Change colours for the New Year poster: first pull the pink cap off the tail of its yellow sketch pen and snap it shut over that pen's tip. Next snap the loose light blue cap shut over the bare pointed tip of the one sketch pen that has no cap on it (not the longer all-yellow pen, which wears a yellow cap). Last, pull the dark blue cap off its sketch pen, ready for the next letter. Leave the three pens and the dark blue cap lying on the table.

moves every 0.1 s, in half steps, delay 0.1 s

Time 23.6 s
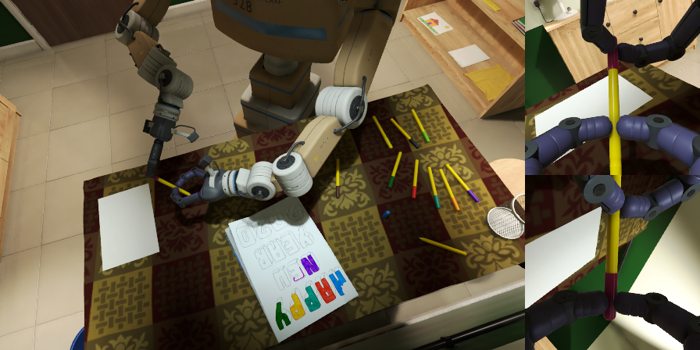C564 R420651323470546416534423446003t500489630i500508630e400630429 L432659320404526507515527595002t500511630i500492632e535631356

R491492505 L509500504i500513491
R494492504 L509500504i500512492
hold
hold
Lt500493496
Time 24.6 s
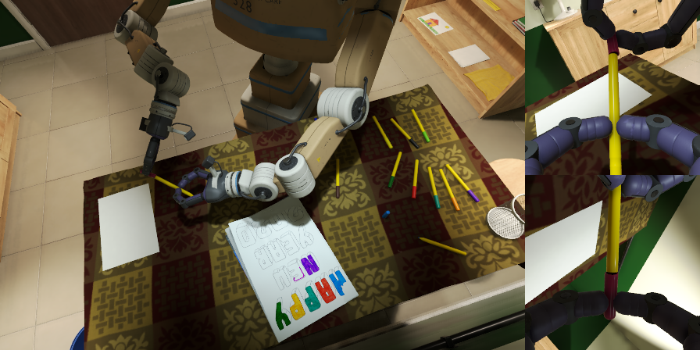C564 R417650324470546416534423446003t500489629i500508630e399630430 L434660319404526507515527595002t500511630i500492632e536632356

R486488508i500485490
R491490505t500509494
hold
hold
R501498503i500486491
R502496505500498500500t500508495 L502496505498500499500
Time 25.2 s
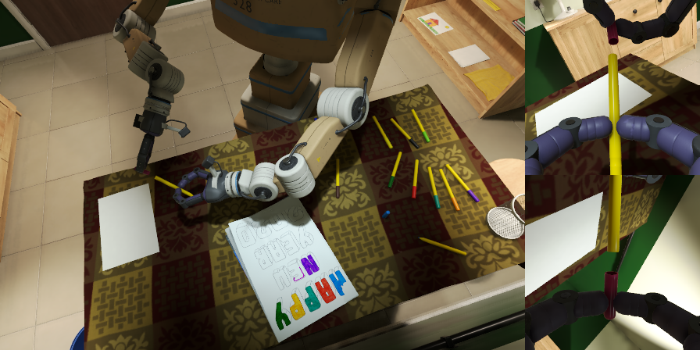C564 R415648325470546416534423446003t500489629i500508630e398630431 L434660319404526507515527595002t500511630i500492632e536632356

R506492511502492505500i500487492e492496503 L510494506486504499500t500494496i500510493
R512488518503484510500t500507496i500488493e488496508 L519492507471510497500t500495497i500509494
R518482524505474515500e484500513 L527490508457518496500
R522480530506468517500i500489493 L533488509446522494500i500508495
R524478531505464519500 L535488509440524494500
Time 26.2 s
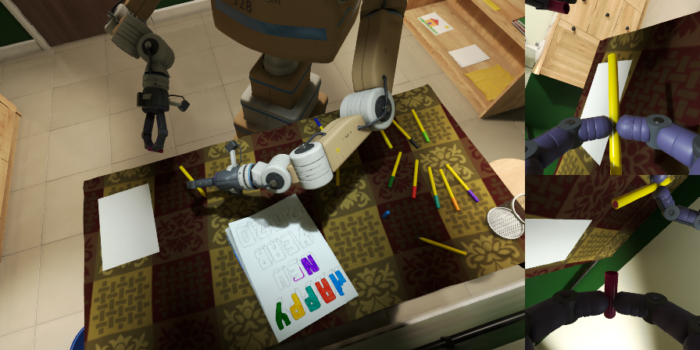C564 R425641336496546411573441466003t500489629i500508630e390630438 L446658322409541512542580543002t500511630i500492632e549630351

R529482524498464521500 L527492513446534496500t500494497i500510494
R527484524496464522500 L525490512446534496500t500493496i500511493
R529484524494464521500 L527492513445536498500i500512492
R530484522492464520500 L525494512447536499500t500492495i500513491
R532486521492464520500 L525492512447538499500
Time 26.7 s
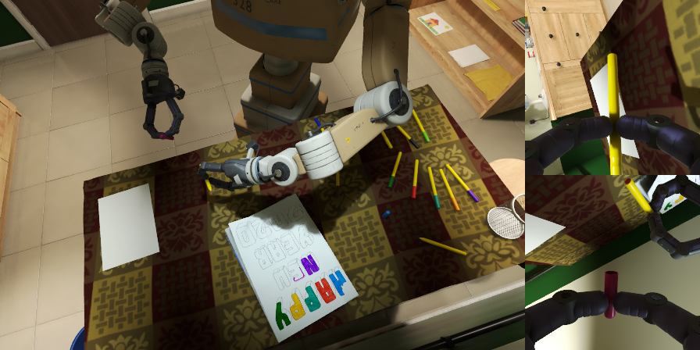C564 R433637342516544412590457495003t500489629i500508630e384626442 L453657325415551516548586483002t500511631i500492632e555623348

R531488519490466520500 L523492513449540499500
R532488517488466521500 L523492513449540499500
R532490517486466520500 L521494512451540500500
R534490518486466520500 L520494514451544500500
R535490516484466519500 L518494514452544501500
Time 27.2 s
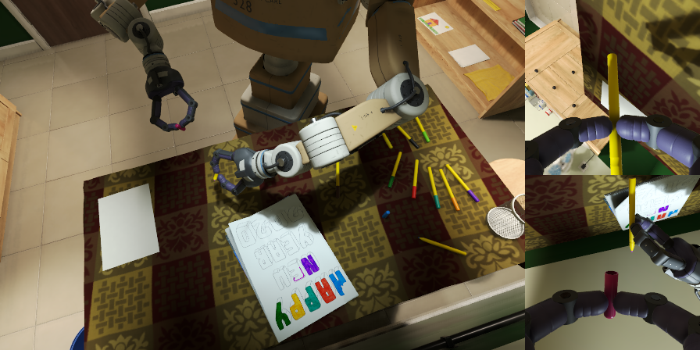C564 R442635347536540416593477529003t500489629i500508630e382625445 L460656327422560519532564430002t500511631i500492632e559616346

R535492514482466519500 L518494514452544501500
R534494513483468517500 L518494515455544500500
R534494511481468516500 L516494515456546502500
R535494509478468517500 L516496515456548502500
R537496510476470517500e502498494 L513496516459548501500
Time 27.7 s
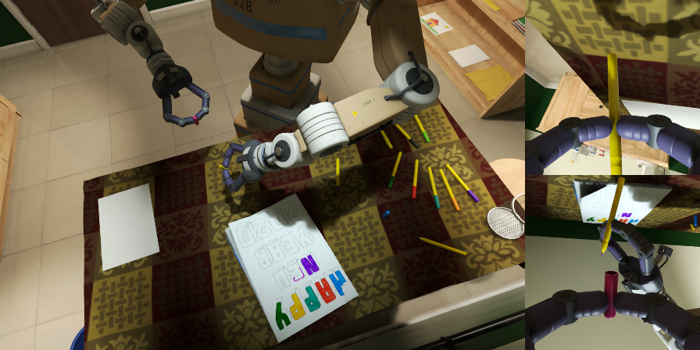C564 R452633350555535424581500558003t500489629i500508630e381626445 L464655330430568522494526404002t500511631i500492632e559609344

R538494508477470515500e506498491 L513496516459550501500
R538496506475470514500e509500488 L511496517460552504500
R540498507475470514500e512504485 L511496517462552504500
R539500505473472513500e515506484 L511498517462552504500
R540500503471472512500 L511498517462552504500
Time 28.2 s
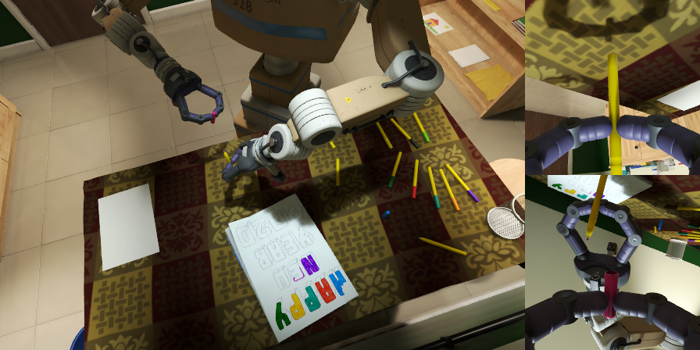C564 R462633352569529433563523575003t500489629i500508630e383626443 L468655334439575525454492412002t500511631i500492632e558602344

R542500503470472510500 L509498516464554503500
R540500503470474510500 L508498518468554505500
R539502500473476509500 L506498517470552505500
R534502501476480508500 L505496515474544505500
R519504497485488505500 L504492512484526502500
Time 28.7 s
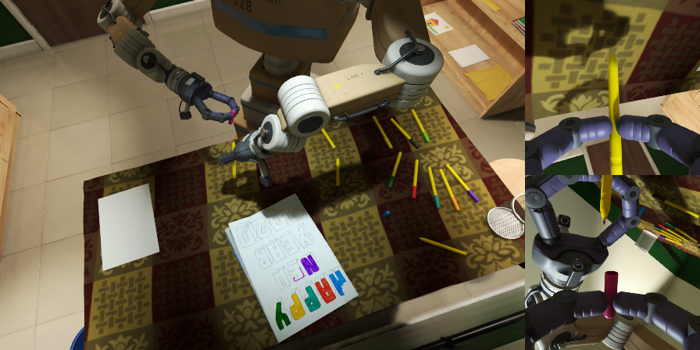C564 R474633352583520448537551578003t500489629i500508630e388627438 L470656338449582528418464456002t500511631i500492632e555595344

R504510495 L503486514t500493496i500511493
R496512494 L503484514t500495497i500508495
R496510494 L504484512t500496498i500507496
R499504497 L503488508
hold
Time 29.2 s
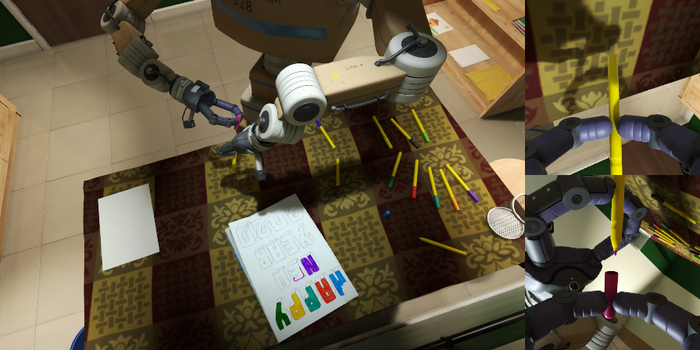C564 R476636351585518451531557576003t500489629i500508630e390627436 L471653341452583528414460468002t500511631i500492632e555593344

hold
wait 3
L499498502
hold
R499496504 L499498502
hold
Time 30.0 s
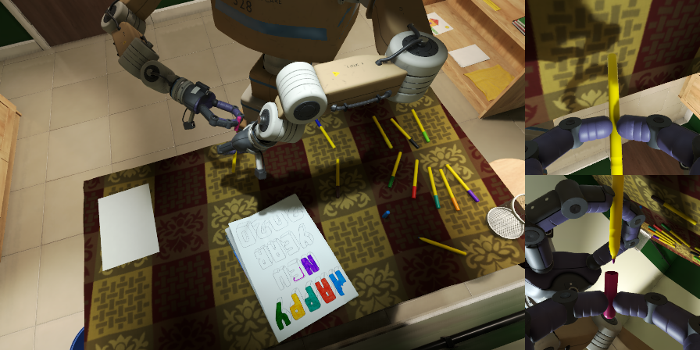C564 R476637350585518451532557576003t500489629i500508630e390627436 L471653341452583528414460468002t500511631i500492632e555592344

hold
R499500502497494492500
R499502502493488484500
R500504500493486480500
R500504500494488483500
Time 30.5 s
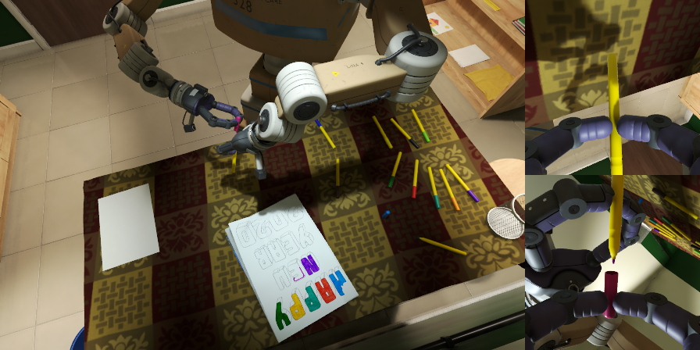C564 R476637350588512454531557576003t500489629i500508630e391629436 L471653341452583528414460468002t500511631i500492632e555592344

R498504499496492488500
R498506499500498496500
R499506497
R499504497
hold
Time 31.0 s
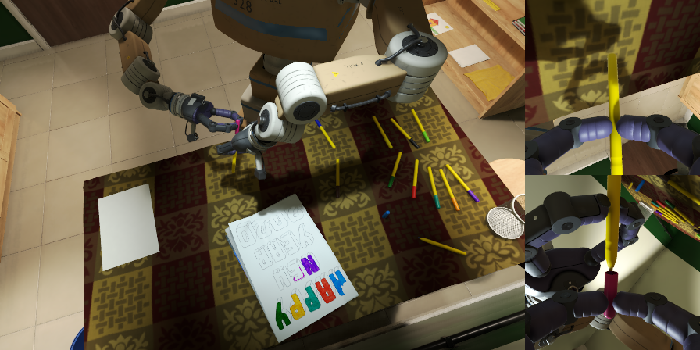C564 R475639349591503459532556577003t500489629i500508630e394631434 L471653341452583528414460468002t500511631i500492632e555592344

R499498502
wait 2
R501498503
R502500501
R501502498
R499502497
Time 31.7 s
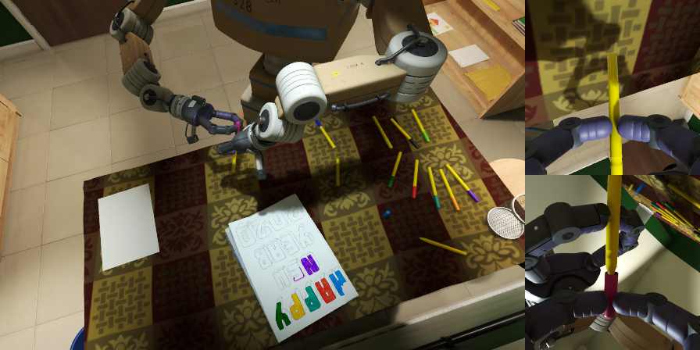C564 R475640349591503459532556577003t500489629i500508630e395631434 L471653341452583528414460468002t500511631i500492632e555592344

R498502499
R498504499
R498504499
R498506499 Lt500495497
R498502499 Lt500494496i500508495
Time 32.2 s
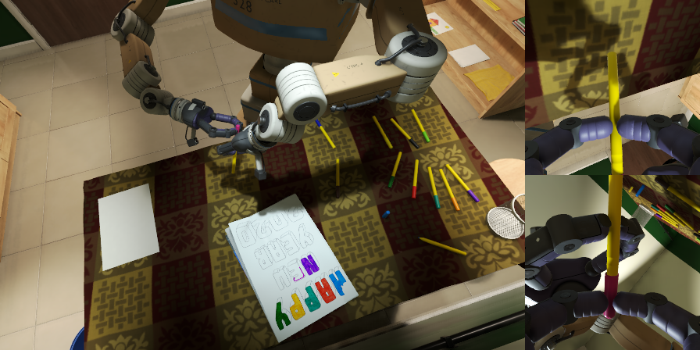C564 R475641348591503459532556577003t500489629i500508630e396631433 L471653340452583528414461468002t500511631i500493632e555592344

Li500509494
Rt500506498 Lt500493495i500510494
Lt500492495i500511493
Rt500507496i500487491 Lt500490493i500514490
R499500502t500512492i500481485 Lt500486490i500521485
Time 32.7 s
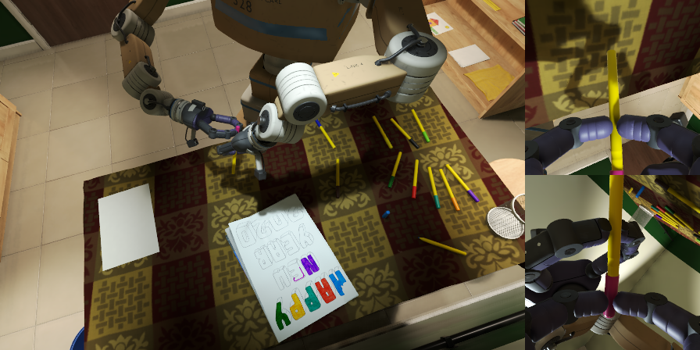C564 R475641347591503459532556577003t500489630i500508631e396631433 L471653341452583528414461468002t500511631i500493632e555592344

Rt500513492i500479484 Lt500485488i500522483
R500502500t500514492i500478483 L502492507t500484488i500523483
R498504499 L502490507
R496506499 L502488507
R496508499 L503488510i500523482
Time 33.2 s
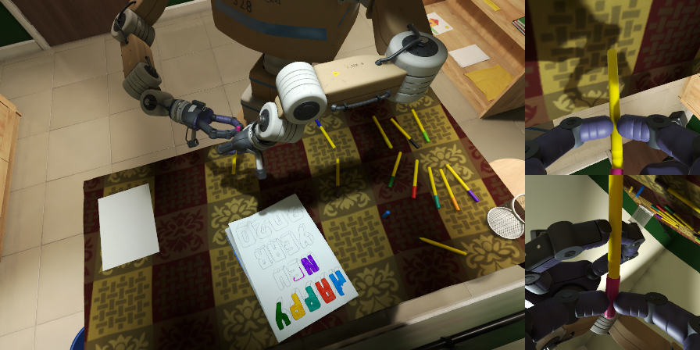C564 R475642347591503459532556577003t500489630i500508630e396631433 L471653341452583528414461468002t500511631i500493632e555592344

R497508497 L503488510
L502488505
R500502500 L502490507t500485488i500521484
R498506499 L501490509t500483487i500523482
hold
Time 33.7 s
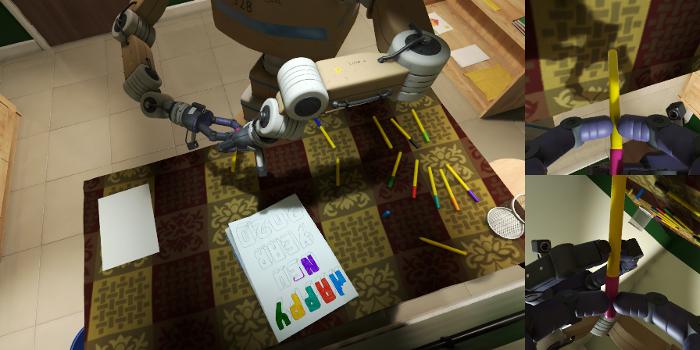C564 R475643346591503459532556577002t500490630i500508630e397631432 L472651342452583528414461468002t500511631i500493632e556592344

hold
R497502501 L500492504
R497500501 L500494504
R497498503 L500496504
L499496502
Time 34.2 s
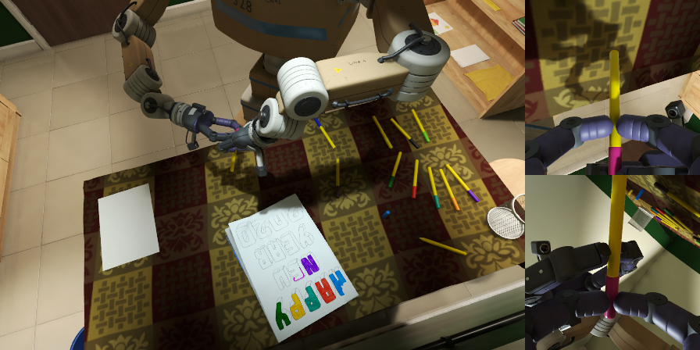C564 R475643346591503459532556577002t500490630i500508630e397631432 L471651342452583528414461468002t500511631i500493633e556592344

R499496504
hold
Lt500485488i500521483
Lt500489491i500516488
Rt500510494i500482488 Lt500492494i500512492
Rt500503498i500493496
Rt500499500i500501500
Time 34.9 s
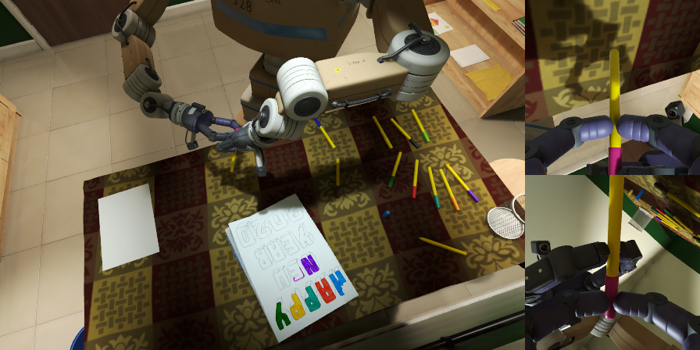C564 R475643346591503459532556577002t500490630i500508631e397631432 L471651341452583528414460468002t500511631i500493632e555592344

Rt500497500i500503500
Rt500495500i500505500
R501498503t500488501i500512499 L500498504
Rt500492500i500510500
Rt500496500i500506500
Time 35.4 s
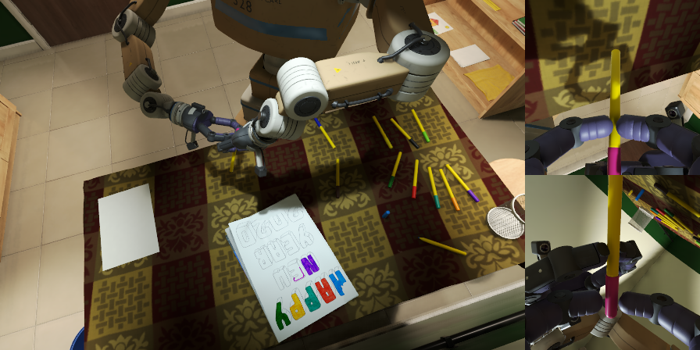C564 R475643346591504459532556577015t500482631i500514631e397631432 L471651342452583528414460468002t500511631i500493633e555592344

hold
Rt500501500
hold
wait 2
R481488516 Li500511493
R462480530 Lt500493495i500510493
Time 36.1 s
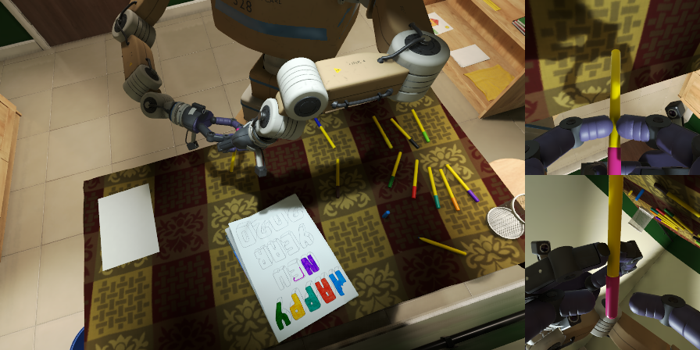C564 R474643347591504459532556577025t500479630i500520631e397631432 L471651342452583528414460468002t500511631i500493633e556592344

R450476540 Lt500494496i500509494
R447476542 L501498503497502501500
R468480528499500502500 L501502498489504502500i500508494
R490486513 L498508495475508503500t500495496i500508495
R500486504500502504500 L497516490461514502500
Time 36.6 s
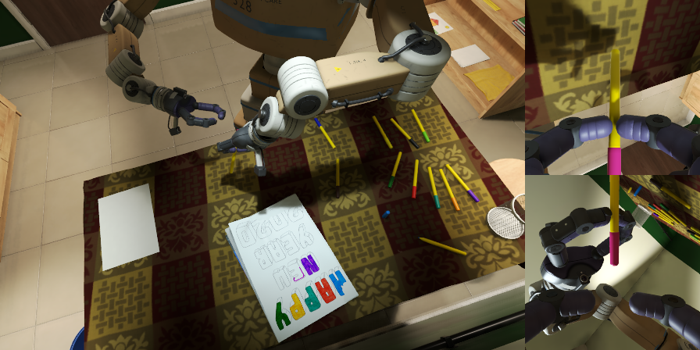C564 R463638355591504458532556576025t500479630i500520631e387630441 L471652341451584526414459471002t500511631i500492632e556592344

R504486506502504505500 L499522487452516503500t500495497
R504484506502504505500 L497524486448518501500
R503484508502504505500 L497526486445518498500
R503484508502504505500 L497528486446518494500t500494496i500509494
R504484506502504507500 L497528486448518490500t500493496i500510494
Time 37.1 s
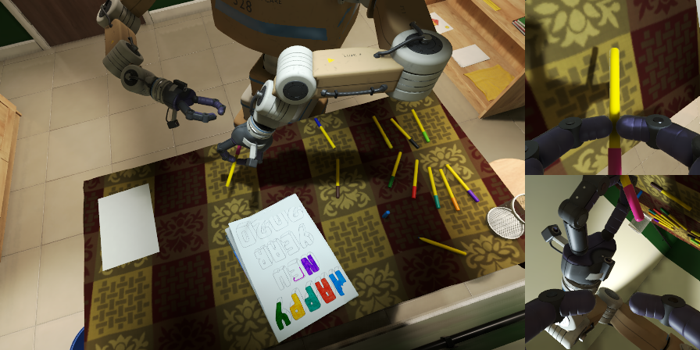C564 R464635356589509455532556576025t500479630i500520631e385628443 L470659336453588492412454508002t500511631i500492632e557592344

R504484506502504507500 L495528485449518488500t500493495i500511493
R504484506502504505500 L497528486449518487500t500492495i500512492
R504484506502504505500 L498532484449518482500t500491494i500513491
R504484506502504507500 L498534484450516480500
R502486505 L497532486452514479500
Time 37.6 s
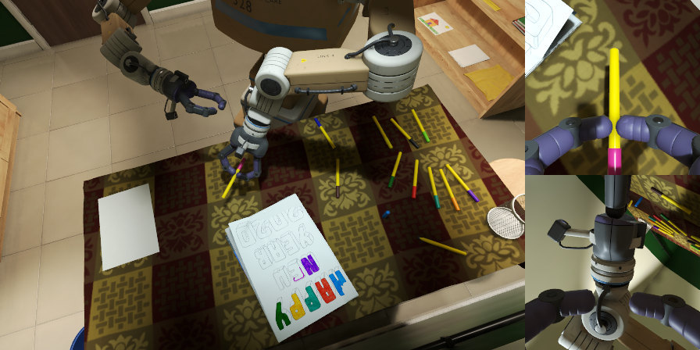C564 R465631357586515452532556576025t500479630i500520631e383626443 L469668330461582459411478541002t500511631i500492632e547593345

R504486506500502504500 L496534488459512479500e434516519
L498544493473506487500e451522515
L501550498e477534508
L501540503498500499500
L501522503t500494496i500510494
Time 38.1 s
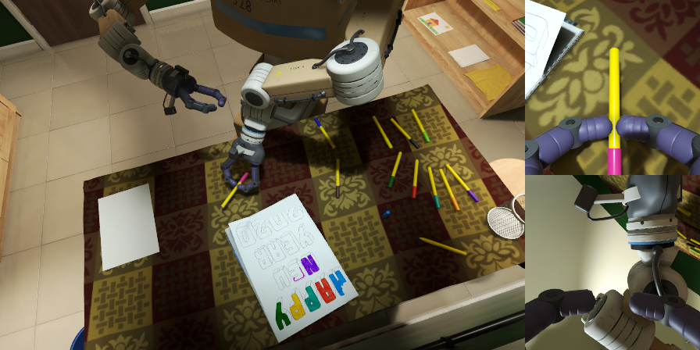C564 R465630357585518451532557576025t500479630i500520631e382624443 L469680327467574442413500550002t500511631i500492632e535598348

L503508503i500509495
Lt500495497i500507495
hold
hold
R501496503
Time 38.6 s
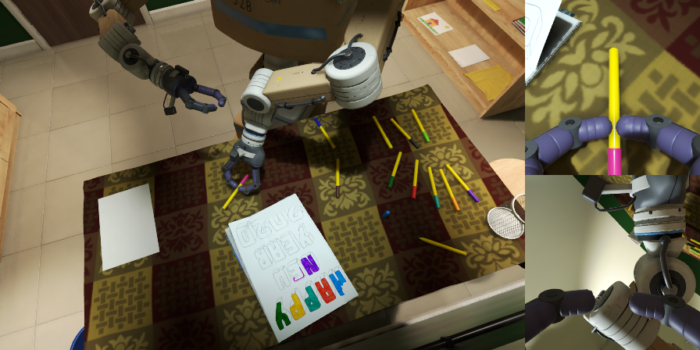C564 R465630357585518451532557576025t500479630i500520631e382624443 L469682327467574442413500550002t500511631i500492632e534600348

hold
L502498501
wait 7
Lt500497498i500505497
Lt500499499i500502499
Lt500501500i500499500
